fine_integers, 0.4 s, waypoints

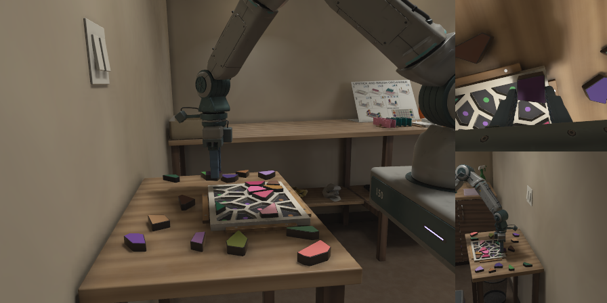R 532 -224 62, 0 0 -100, -8 -100 0, 39. Base. Camera 494 641 288, 1 -98 -20, -100 0 -3
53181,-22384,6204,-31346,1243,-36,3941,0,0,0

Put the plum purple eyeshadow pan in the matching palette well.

47064,-14532,6181,-29958,-9231,62,3113,-5,1,4
